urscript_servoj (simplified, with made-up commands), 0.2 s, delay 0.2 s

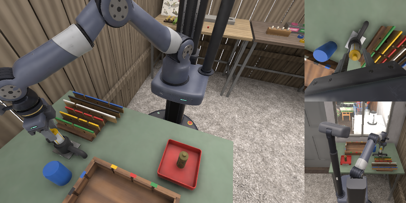R joints 30 60 48 0 72 -167, 588 -310 128, 0 0 -100, -69 -73 0, 44. Torso joints 539. Base. Camera 715 136 590, -64 -26 -72, -38 92 0
servoj([0.5321, 1.0473, 0.8342, 0.0037, 1.2589, -2.9164])
rq_move(154)
set_torso([0.539])
set_base([0.000, 0.000, 0.0000])

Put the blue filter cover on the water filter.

servoj([0.4725, 1.0377, 0.6850, 0.0036, 1.4147, -2.9147])
rq_move(61)
set_base([0.000, 0.000, 0.0002])
